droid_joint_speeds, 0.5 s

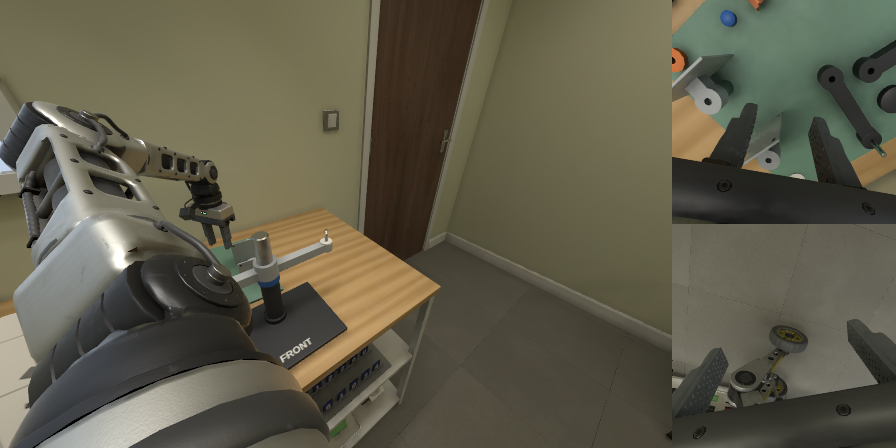R joints 91 135 -123 122 -109 63 -128, 100 -500 791, 0 0 -100, -87 -50 0, 110. L joints 39 115 -80 68 125 -67 -17, 124 718 916, -3 -3 -100, -59 81 0, 48. Torso joints 396. Base. Head 55 30. Camera 92 74 1294, 50 71 -50, 82 -57 0

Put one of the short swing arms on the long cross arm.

[0.00, 0.00, 0.00, 0.00, 0.00, 0.00, 0.00, 0.00, 0.10, -0.30, -0.54, -0.65, 0.47, 0.11, 0.72, 0.56, 0.000, 0.000, 0.000, 0.000, 0.00, 0.00]
